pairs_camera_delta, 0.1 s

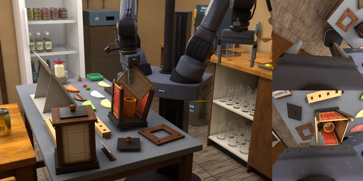R -25 -40 1298, 5 95 30, -35 -27 90, 3. L 376 -108 1146, -1 95 31, -88 -15 46, 110. Base. Camera 584, 1 -95 -31

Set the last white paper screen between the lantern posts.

R: position x=+3 y=+1 z=+2 rotation rx=+0.3 ry=-0.2 rz=-0.2 grip=-2 | L: position x=+0 y=+0 z=+0 rotation rx=-0.1 ry=+0.0 rz=+0.0 | base forward=+0 left=+0 turn_left=+0.0
